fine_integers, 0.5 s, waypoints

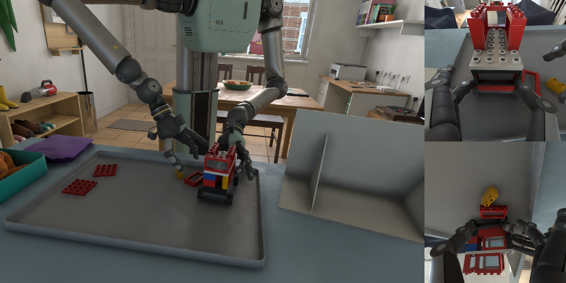R 382 -312 65, 49 30 -82, -53 85 -1, 76, tips 0 -48 145, 23 103 129, 0 46 147, -23 102 130. L 452 -221 48, 62 -65 -44, -74 -66 -7, 58, tips 0 40 145, 23 -77 145, 0 -36 147, -23 -78 145. Base. Camera 984 -638 410, -76 52 -38, 54 84 6
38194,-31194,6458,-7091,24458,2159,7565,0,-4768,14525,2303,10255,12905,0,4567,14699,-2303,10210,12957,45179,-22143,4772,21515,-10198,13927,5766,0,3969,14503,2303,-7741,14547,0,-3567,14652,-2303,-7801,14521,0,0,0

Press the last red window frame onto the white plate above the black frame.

39846,-30122,2458,-7101,24459,2153,7636,0,-4811,14524,2303,10231,12940,0,4602,14699,-2303,10237,12932,45190,-22142,4768,21557,-10227,13974,4298,0,2088,14137,2303,-7812,14492,0,-750,13967,-2303,-7824,14493,21,-7,4
